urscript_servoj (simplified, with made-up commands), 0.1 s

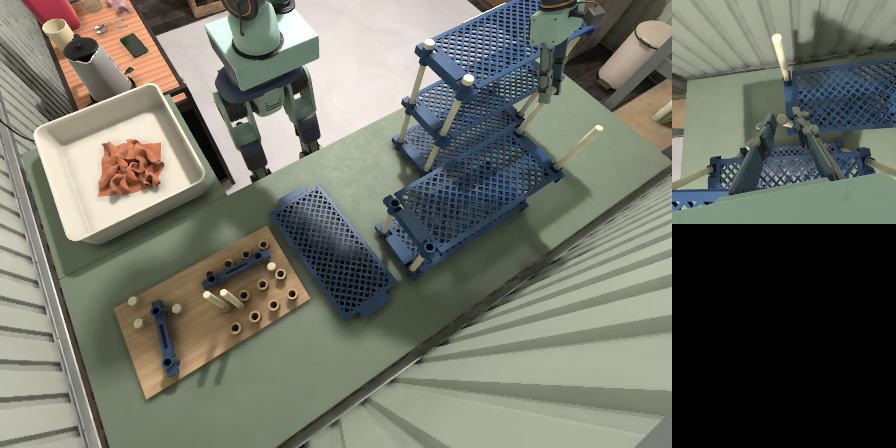R joints -38 55 16 43 -35 61 47, 641 488 1149, 49 8 -87, 16 -99 0, 30. Torso joints 444. Base. Camera 887 -286 1738, -34 23 -91, 53 84 1
servoj([-0.6715, 0.9542, 0.2811, 0.7590, -0.6057, 1.0664, 0.8261])
rq_move(199)
set_torso([0.444])
set_base([0.000, 0.000, 0.0000])

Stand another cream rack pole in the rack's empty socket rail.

servoj([-0.6761, 0.9507, 0.2869, 0.7006, -0.5944, 1.1220, 0.7950])
